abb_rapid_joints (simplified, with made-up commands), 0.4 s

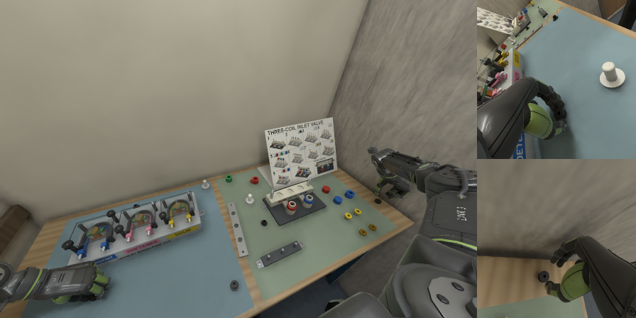R joints 77 77 -109 43 72 -67 98, 292 -806 900, 0 0 -100, -50 -87 0, 33, tips 14 23 124, 24 70 125, 7 71 126, -10 40 66, -21 39 60. L joints 54 72 -78 96 116 -58 -83, 376 313 857, 0 0 -100, 0 100 0, 20, tips 15 -28 124, 24 -63 126, 7 -64 125, -10 -40 66, -21 -39 60. Torso joints 472. Base. Camera 102 -34 1454, 73 -30 -61, -37 -93 0
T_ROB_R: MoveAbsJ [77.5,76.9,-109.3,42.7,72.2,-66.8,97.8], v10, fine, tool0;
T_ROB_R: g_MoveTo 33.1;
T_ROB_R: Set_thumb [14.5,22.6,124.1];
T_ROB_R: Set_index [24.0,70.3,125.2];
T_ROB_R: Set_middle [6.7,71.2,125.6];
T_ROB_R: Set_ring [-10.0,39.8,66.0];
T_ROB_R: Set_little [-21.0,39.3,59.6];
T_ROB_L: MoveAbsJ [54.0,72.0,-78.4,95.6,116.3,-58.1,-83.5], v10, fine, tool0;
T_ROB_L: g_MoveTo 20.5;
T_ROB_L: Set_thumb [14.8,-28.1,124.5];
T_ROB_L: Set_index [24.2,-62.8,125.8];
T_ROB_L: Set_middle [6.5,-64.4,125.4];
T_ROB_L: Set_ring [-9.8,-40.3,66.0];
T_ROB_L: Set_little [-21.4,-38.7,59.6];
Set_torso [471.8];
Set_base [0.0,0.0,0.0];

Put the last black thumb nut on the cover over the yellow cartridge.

T_ROB_R: g_MoveTo 33.0;
T_ROB_R: Set_thumb [14.1,22.3,124.5];
T_ROB_R: Set_index [23.3,70.3,125.2];
T_ROB_R: Set_middle [7.5,71.6,125.6];
T_ROB_R: Set_ring [-9.6,39.9,65.3];
T_ROB_R: Set_little [-21.5,39.3,59.0];
T_ROB_L: MoveAbsJ [53.9,71.9,-78.4,95.6,116.3,-58.0,-83.5], v10, fine, tool0;
T_ROB_L: g_MoveTo 4.1;
T_ROB_L: Set_thumb [15.4,-33.4,123.9];
T_ROB_L: Set_index [23.2,-55.6,125.3];
T_ROB_L: Set_middle [6.5,-60.2,125.5];
T_ROB_L: Set_ring [-9.8,-40.4,66.1];
T_ROB_L: Set_little [-21.2,-38.7,59.6];
Set_base [-0.1,-0.2,0.0];
